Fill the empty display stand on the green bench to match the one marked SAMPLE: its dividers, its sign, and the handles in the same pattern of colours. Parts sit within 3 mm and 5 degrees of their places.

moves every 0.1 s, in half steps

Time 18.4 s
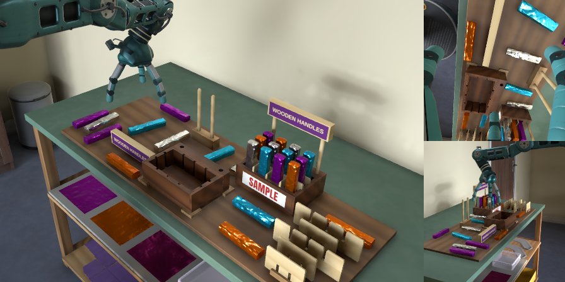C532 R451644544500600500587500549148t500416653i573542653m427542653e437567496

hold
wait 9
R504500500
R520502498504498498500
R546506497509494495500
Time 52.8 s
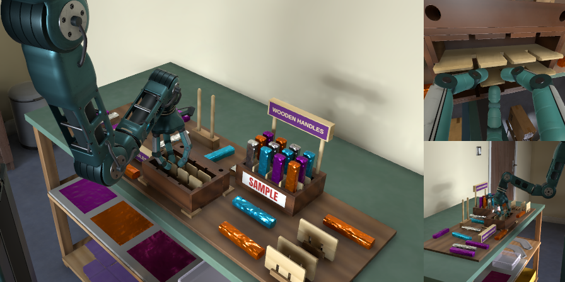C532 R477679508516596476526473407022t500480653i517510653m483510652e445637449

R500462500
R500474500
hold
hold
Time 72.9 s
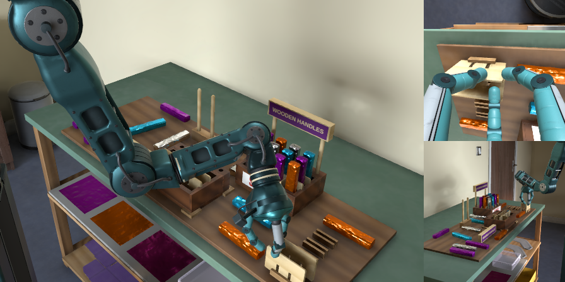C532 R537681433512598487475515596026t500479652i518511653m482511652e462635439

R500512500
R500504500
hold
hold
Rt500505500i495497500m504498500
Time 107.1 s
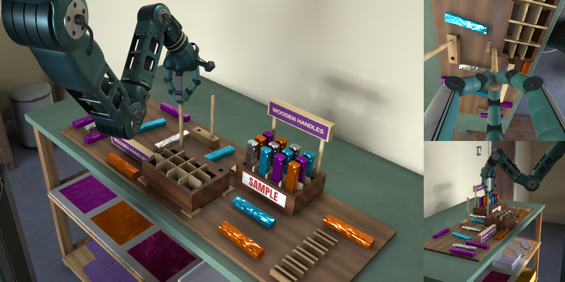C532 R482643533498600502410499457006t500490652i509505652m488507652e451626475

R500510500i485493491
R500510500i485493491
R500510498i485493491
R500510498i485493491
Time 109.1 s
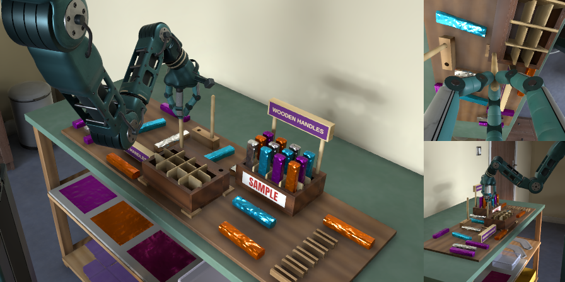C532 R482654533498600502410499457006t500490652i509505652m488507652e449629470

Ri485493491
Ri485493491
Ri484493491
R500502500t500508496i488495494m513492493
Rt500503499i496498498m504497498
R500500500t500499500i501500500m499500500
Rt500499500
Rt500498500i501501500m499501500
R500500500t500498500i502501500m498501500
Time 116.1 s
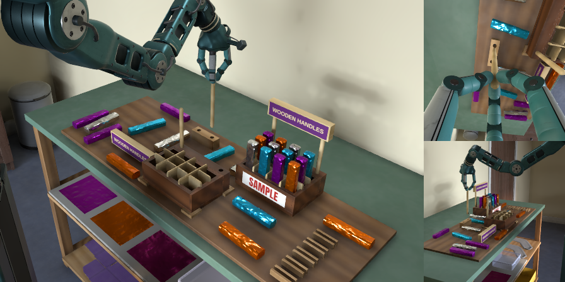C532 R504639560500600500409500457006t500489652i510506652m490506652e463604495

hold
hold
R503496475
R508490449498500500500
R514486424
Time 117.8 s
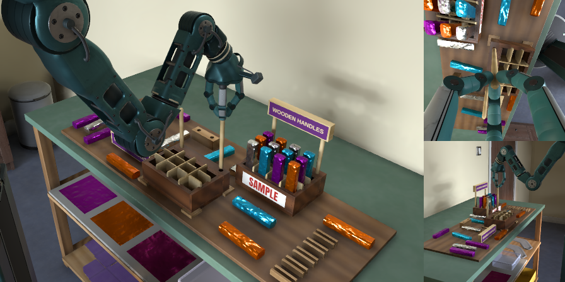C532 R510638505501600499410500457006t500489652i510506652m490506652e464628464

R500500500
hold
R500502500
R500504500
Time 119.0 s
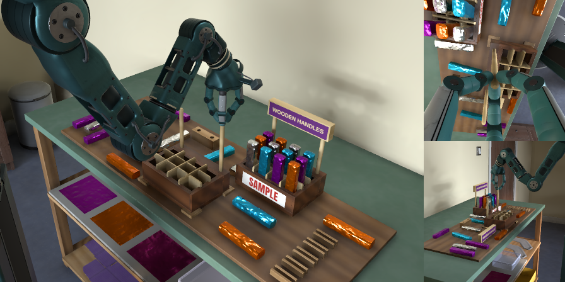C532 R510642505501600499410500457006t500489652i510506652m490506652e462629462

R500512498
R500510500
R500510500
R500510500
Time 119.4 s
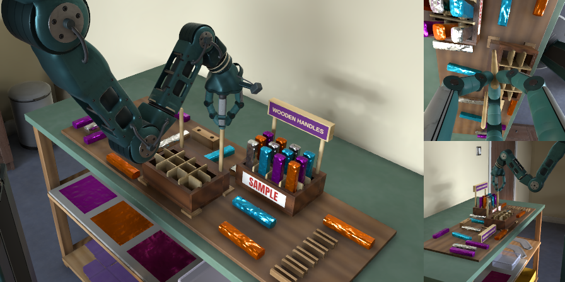C532 R510645505501600498410500457006t500489652i510506652m490506652e461630460

R500510500i484490490m515492491
R500510500
R500510500
R500510500
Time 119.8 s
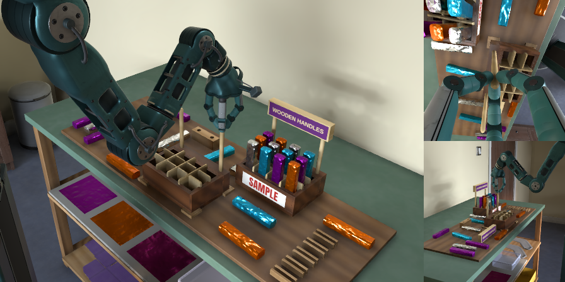C532 R510647505501600499410500457006t500489652i510506652m490506652e460631459

R498512500
R498512500
R500510500
R502510500
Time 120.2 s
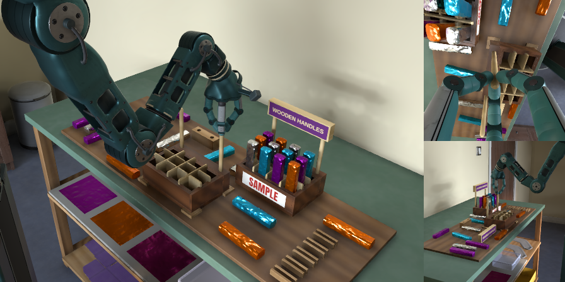C532 R510650505501600498410500457006t500489652i510506652m490506652e459631458

R500510500
R500510500
R500510500
R500512500
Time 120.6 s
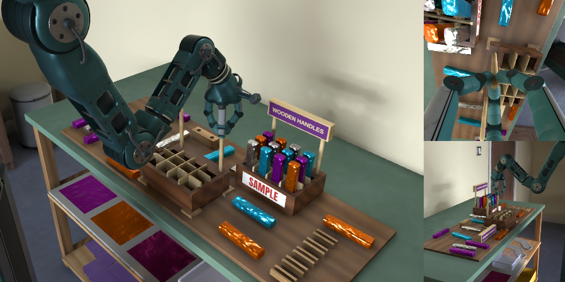C532 R510652505501600499410500457006t500489652i510506652m490506652e458632457

R500512498
R500510498
hold
hold
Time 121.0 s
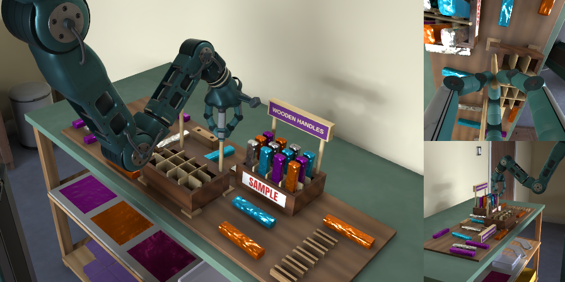C532 R510654505501600499410500457006t500489652i510506652m490506652e458632456

Rt500509496i488492493m511494494
Rt500503499i496497498m504498498
R500498502t500499500i501500500m499500500
Rt500499500i501501500
Rt500498500i501501500m499501500
R500498500t500498499i502501499m498501499
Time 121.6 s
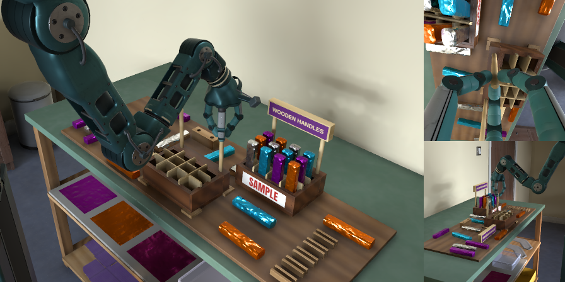C532 R510654505501600499410500457010t500487652i512507653m488507652e458632457

R500490498t500494499i505503499m495503499
R500482500t500494500i505503500m495503500
R500470500t500495501
R500464500
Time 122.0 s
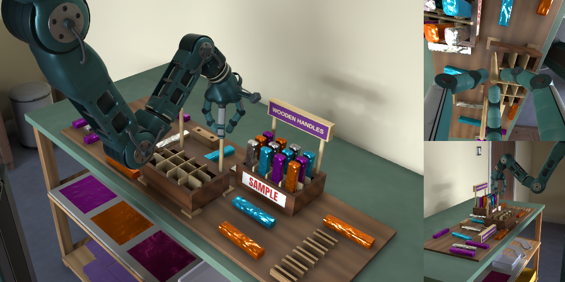C532 R510651505501600499409500457021t500481652i517510652m484509652e459632458

R500474500
hold
hold
hold
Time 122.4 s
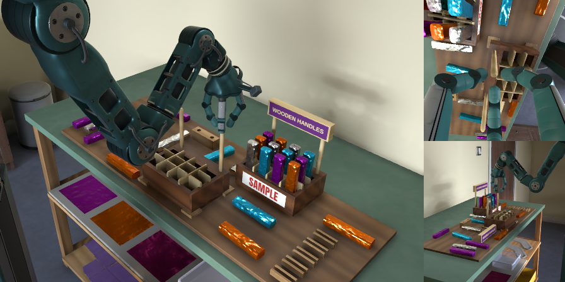C532 R510647505501600499410500457023t500480652i517510652m483510652e460631460

R490496515511510507500t500494500i505503500m495503500
R479494530522522514500t500489500i510506500m490506500
R471494546530534519500t500487500i511506500m488507500
R464494558537542522500
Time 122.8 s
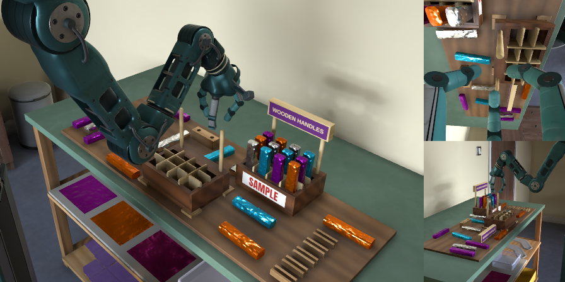C532 R505645513492598517403496475046t500468653i527516652m473516652e460630460

R462492571541546528500t500496500
R462492577546550533500m499501500
R465494580546554537500
R467496580543554539500
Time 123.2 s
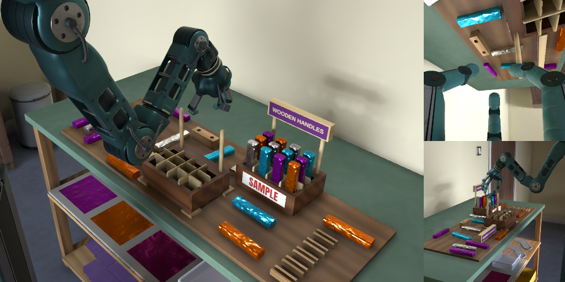C532 R497644529483586549402478504051t500466653i529517652m470517652e458631460

R471494580541554540500
R474490575539556542500
R476488571537556544500
R479488567535556544500
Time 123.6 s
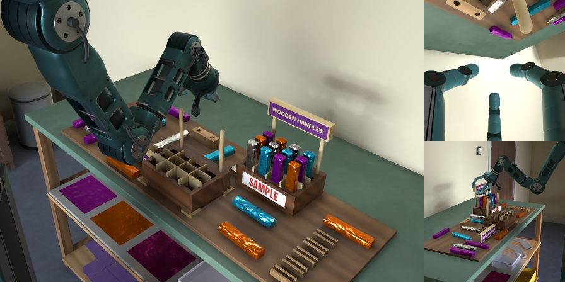C532 R491641549488559580426441533051t500466653i529517652m470517652e455632461

R481490563533556547500
R484492556532556549500
R485500550530556549500
R487510544528556549500
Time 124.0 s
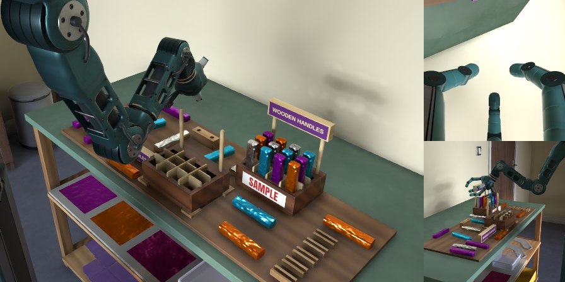C532 R488640561508538592468413538051t500466653i529517652m470517652e452632462

R490518535526556549500
R491522529522556550500
R491528523518558550500
R490532517514558553500
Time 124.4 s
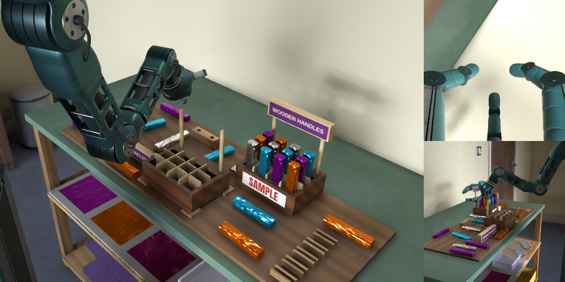C532 R487645567535531588518405527051t500466653i529517652m470517652e448632462

R487534511510558553500
R485536506506558552500
R479536496500560552500
R474536487498560553500
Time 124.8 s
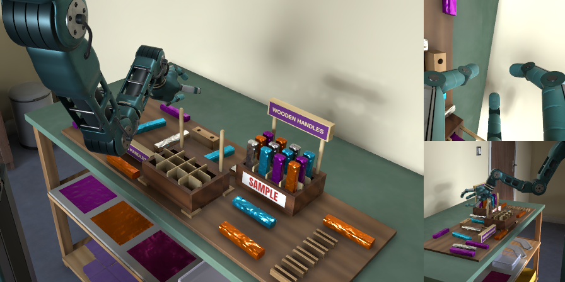C532 R484652567554544572556417509051t500466653i529517652m470517652e446631466

R469532477496560551500
R466532470494560551500
R462530466495562549500
R458530464495562549500
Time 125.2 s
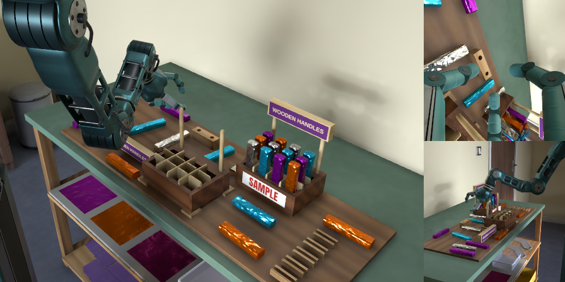C532 R475661560559570540581447474051t500466653i529517652m470517652e444630470

R452528465498562551500
R448528468500562550500
R444530470502562550500
R441532472502560550500
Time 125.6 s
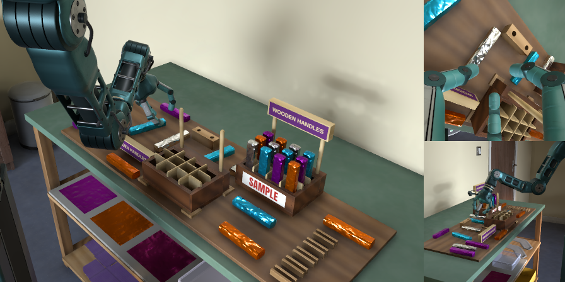C532 R463668552541590516574477437051t500466653i529517652m470517652e442630470

R439532479500560550500
R440532483499560548500
R444532486499558542500
R449530490496550537500
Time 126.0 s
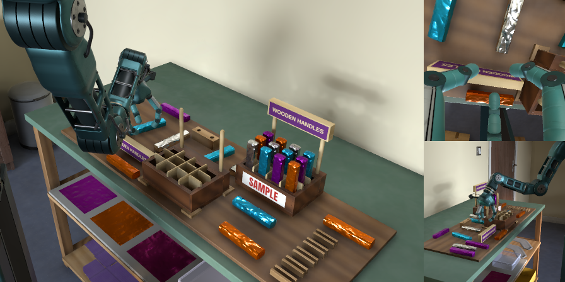C532 R450675549513599503544497410051t500466653i529517652m470517652e441631467

R459526495495540529500
R470520497496532521500
R484510498499518512500
R496502498500506504500
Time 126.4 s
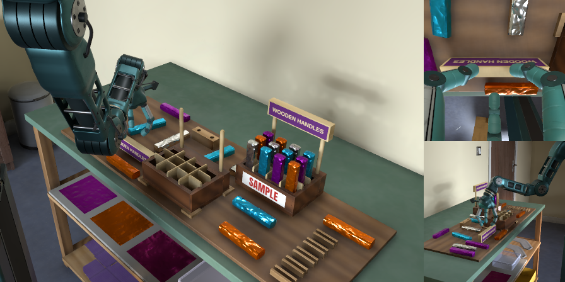C532 R444679548499600500526500404051t500466653i529517652m470517652e441631467

hold
hold
R500516502
R500534502
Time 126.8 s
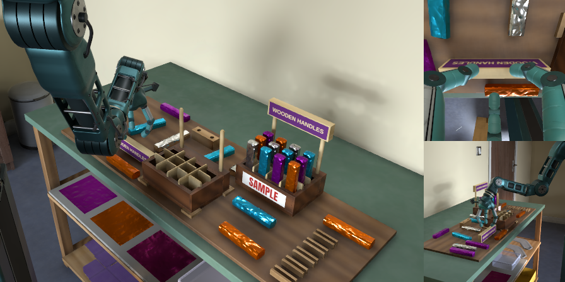C532 R444681548500600500526500403051t500466653i529517652m470517652e441632466

R502542500
R502540500
R500532500
R500524498
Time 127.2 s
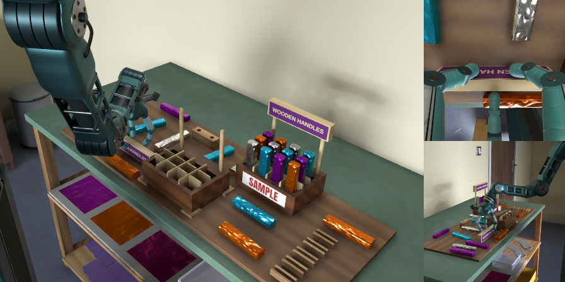C532 R444689548500600499526500404051t500466653i529517652m470517652e441632466

R500514498
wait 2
Rt500503500i498499500m502499500
Rt500505500i496498500m504498500
Rt500505500i496498500
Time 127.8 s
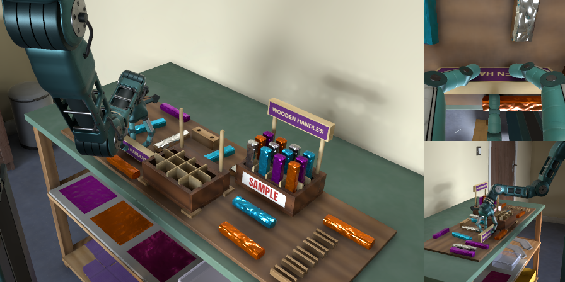C532 R444690548500600500526500404047t500469653i528516652m472516652e440632466

Rt500505500i496498500m504498500
Rt500505500i496498500m504498500
Rt500505500i496498500m504498500
Rt500505500i496498500m504498500
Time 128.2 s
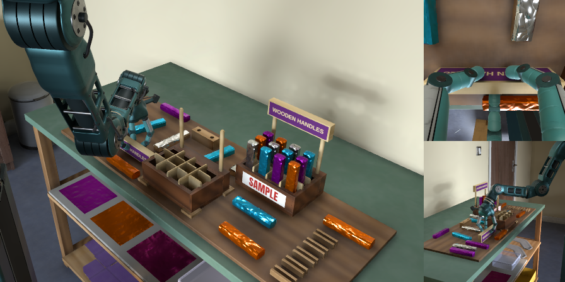C532 R444690548500600500526500404036t500475653i523513652m477514652e440632466

Rt500505500i496498500m504498500
Rt500505500i496498500m504498500
Rt500500499i496498500m499500500
Rt500499500i496497500
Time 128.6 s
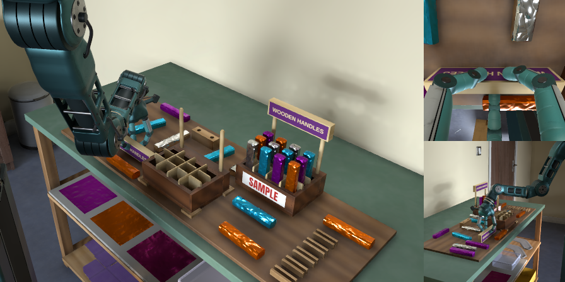C532 R444690548500600500526500404029t500479653i519511653m478513653e440632466

Ri495497500
Ri495497500
Ri494497500
Ri494497499
